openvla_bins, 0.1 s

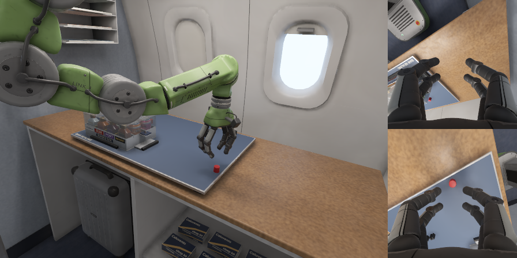R 72 68 738, -6 92 38, -86 15 -49, 41, tips 18 -29 147, 18 28 147, -18 29 146, -18 -28 147. L -642 -171 1020, 10 89 45, -46 -36 81, 49, tips 19 32 146, 18 -33 146, -18 -33 146, -18 33 146. Base. Camera 435, 5 -92 -38

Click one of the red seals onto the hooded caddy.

128 129 129 128 128 128 82 128 128 128 128 128 128 128 128 128 128 128 128 128 128 128 128 128 128 101 128 128 128 128 128 128 128 128 128 128 128 128 128 128 128
